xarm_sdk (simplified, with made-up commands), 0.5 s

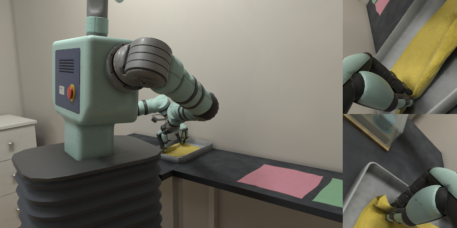R 383 216 26, 0 0 -100, -4 100 0, 0, tips 11 30 106, 15 39 104, 4 39 105. L 520 265 26, 13 3 -99, -37 93 -2, 0, tips 11 -31 105, 17 -40 105, 4 -40 106. Base. Camera -338 -905 429, 56 81 -18, 82 -57 -2
right.set_servo_cartesian([382.9, 216.0, 25.8, -179.9, 0.2, -178.0])
right.set_gripper_position(0)
right.move_thumb(11.3, 29.8, 105.8)
right.move_index(14.7, 39.4, 104.3)
right.move_middle(3.8, 38.8, 105.3)
left.set_servo_cartesian([520.2, 265.2, 25.7, -178.9, 7.8, -158.2])
left.set_gripper_position(0)
left.move_thumb(11.2, -31.1, 105.5)
left.move_index(16.7, -40.0, 104.6)
left.move_middle(3.9, -39.6, 106.1)
base.move(0.0, 0.0, 0.0)

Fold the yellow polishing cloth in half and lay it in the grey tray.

right.set_servo_cartesian([382.8, 201.4, 54.4, -179.9, 0.2, -175.2])
right.move_thumb(14.3, 49.6, 99.2)
right.move_index(16.7, 29.2, 100.1)
right.move_middle(4.1, 33.4, 102.3)
left.set_servo_cartesian([524.7, 249.7, 54.7, -179.0, 7.9, -158.2])
left.set_gripper_position(1)
left.move_thumb(13.9, -49.8, 98.6)
left.move_index(16.2, -30.0, 100.3)
left.move_middle(4.2, -33.0, 102.3)
base.move(0.1, -0.2, 0.0)
